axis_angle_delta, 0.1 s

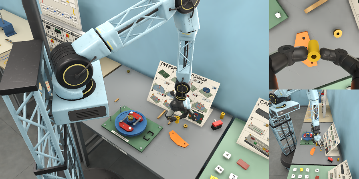R 592 105 105, 2 0 -100, 99 12 2, 16, tips 0 -22 157, 30 94 176, 0 18 159, -30 95 177. Base. Camera 132 -741 1151, 17 73 -66, 97 -22 0

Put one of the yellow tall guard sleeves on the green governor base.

position: -4.9 3.6 0.3; rotation: -0.03 0.15 0.99 3.5; gripper: 0.2; thumb: 0.0 0.6 -0.3; index: 0.0 0.0 0.0; middle: 0.0 -0.9 -0.5; ring: 0.0 0.0 0.0
base: 0.0 0.0 0.0
